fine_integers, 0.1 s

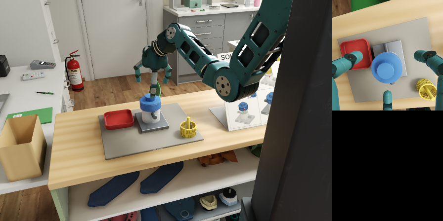R 497 328 1031, 23 15 -96, -38 -90 -23, 103, tips 0 -58 153, 52 30 153, -52 30 153. Camera -411 241 1442, 86 3 -50, 3 -100 -2
49702,32781,103081,-28642,6068,-2939,10282,0,-5802,15289,5243,3027,15286,-5246,3029,15285

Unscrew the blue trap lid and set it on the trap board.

49422,32996,102732,-29579,7462,-1731,9821,0,-5717,15290,5012,2867,15286,-5015,2869,15285
